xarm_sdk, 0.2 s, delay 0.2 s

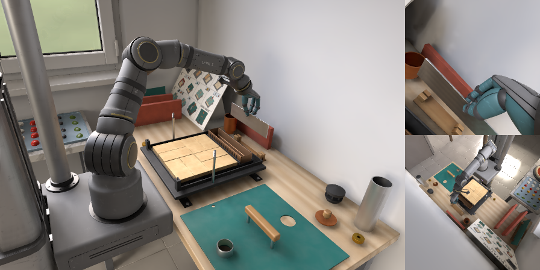R 607 150 175, 1 1 -100, 100 -1 1, 0, tips 13 33 104, 19 43 105, 3 44 105. Base. Camera -42 -589 601, 45 75 -48, 87 -50 4
arm.set_servo_cartesian([606.6, 150.4, 174.7, 179.7, -0.4, 89.7])
arm.set_gripper_position(0)
arm.move_thumb(13.4, 32.9, 104.1)
arm.move_index(18.5, 43.4, 105.2)
arm.move_middle(3.0, 43.7, 105.0)
base.move(0.0, 0.0, 0.0)

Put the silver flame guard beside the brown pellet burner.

arm.set_servo_cartesian([508.4, 151.0, 178.6, 179.9, -0.3, 89.6])
arm.move_thumb(15.1, 48.4, 97.8)
arm.move_index(17.0, 34.0, 101.0)
arm.move_middle(3.8, 38.0, 102.0)
base.move(0.0, 0.1, 0.0)
